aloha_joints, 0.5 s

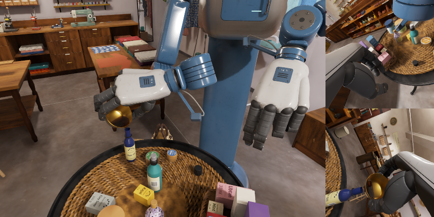R joints 20 11 -25 104 120 116 -146, 651 -367 1202, -23 -64 -73, 60 -69 40, 72, tips 21 16 177, 33 109 178, 9 110 178, -14 61 79, -31 59 72. L joints 96 33 -118 118 40 -58 89, 661 33 1199, 0 0 -100, -95 31 0, 32, tips 21 -40 177, 34 -93 178, 9 -93 177, -14 -57 94, -30 -55 84. Torso joints 708. Camera 1130 -97 1536, -83 -22 -51, -24 97 -2
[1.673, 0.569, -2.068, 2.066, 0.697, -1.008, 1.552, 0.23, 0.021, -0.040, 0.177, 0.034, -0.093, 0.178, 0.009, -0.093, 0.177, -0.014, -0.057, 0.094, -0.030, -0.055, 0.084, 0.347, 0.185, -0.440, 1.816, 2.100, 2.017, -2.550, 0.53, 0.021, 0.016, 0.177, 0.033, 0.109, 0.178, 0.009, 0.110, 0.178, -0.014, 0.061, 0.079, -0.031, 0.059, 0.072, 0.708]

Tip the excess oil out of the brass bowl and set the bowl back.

[1.673, 0.569, -2.068, 2.066, 0.697, -1.008, 1.552, 0.23, 0.021, -0.040, 0.177, 0.034, -0.093, 0.178, 0.009, -0.093, 0.177, -0.014, -0.057, 0.093, -0.030, -0.055, 0.084, 0.350, 0.187, -0.447, 1.809, 2.091, 2.020, -2.556, 0.42, 0.022, 0.031, 0.176, 0.033, 0.100, 0.177, 0.009, 0.103, 0.177, -0.014, 0.061, 0.079, -0.030, 0.059, 0.073, 0.708]
